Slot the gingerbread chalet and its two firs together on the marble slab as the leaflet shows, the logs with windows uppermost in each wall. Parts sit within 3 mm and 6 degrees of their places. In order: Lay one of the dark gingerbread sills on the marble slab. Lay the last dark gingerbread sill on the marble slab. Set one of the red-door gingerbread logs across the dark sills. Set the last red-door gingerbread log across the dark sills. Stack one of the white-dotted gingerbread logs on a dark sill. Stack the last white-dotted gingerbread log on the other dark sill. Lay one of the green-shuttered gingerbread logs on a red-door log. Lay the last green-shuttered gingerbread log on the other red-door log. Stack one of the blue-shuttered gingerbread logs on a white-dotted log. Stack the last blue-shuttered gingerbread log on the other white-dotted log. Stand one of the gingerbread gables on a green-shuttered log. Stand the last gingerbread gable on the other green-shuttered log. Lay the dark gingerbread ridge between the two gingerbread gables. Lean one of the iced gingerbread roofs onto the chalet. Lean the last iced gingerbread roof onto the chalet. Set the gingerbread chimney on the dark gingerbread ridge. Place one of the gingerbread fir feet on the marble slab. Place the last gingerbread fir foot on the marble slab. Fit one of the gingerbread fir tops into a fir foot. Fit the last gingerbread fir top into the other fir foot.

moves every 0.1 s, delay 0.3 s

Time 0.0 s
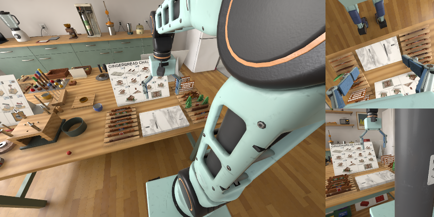C546 R499584358500600500402500478138e525499274

hold
B501498500
B505493500
B509487500
B514481500
B518476500
B521471500
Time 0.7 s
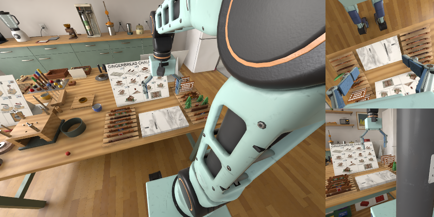C546 R499584358500600500402500478138e525499274

B523468500
B524466499
B524466499
B523467500
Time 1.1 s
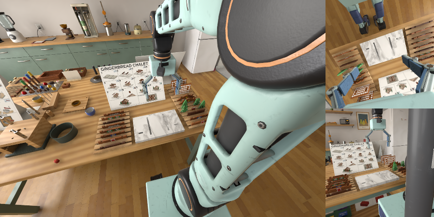C546 R499584358500600500402500478138e525499274

B522469500
B520472500
B516477500
B513483500
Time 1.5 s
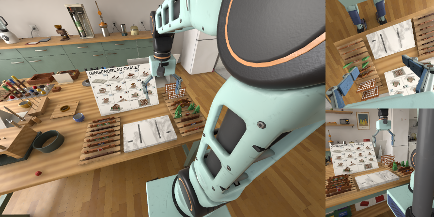C546 R499584358500600500402500478138e525499274

B508489500
B504495500
hold
hold
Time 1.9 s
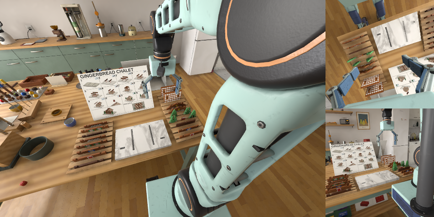C546 R499585358500600500402500478138e525499274

hold
hold
R492503494500503500460
R482508487500507500460
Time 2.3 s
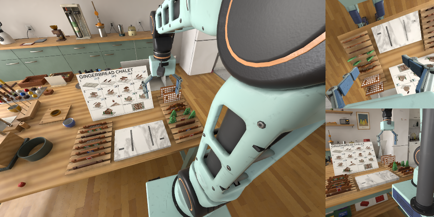C546 R499584358500600500402500478138e525499274

R471512480500512500460
R464516476500516500460
R460518473500518500460
R459519472500519500460
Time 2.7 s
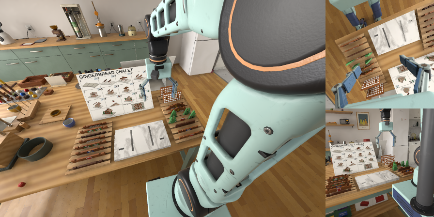C546 R492588352500600500401500489115e525499272

R460519472500519500460
R461519473500519501460
R461518474500520501463
R463517474500519501500
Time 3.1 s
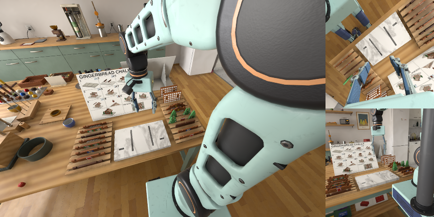C546 R474596340501600500401501517057e523499272

R462518474500519501500
R463518475500519501500
R463518475500520501500
R462518474500520501500
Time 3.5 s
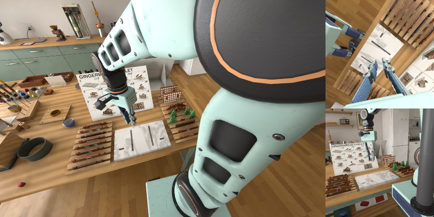C546 R459603330500600501409500541020e520500274

R461518474500520501500
R462518474500519501500
R461519473500519501500
R461519473500519501500
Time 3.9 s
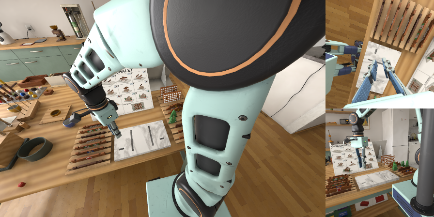C546 R441612317501600501428500569020e510502281

R460520473500520501500
R462520474500519501500
R464520475500517501500
R470517479500515501500
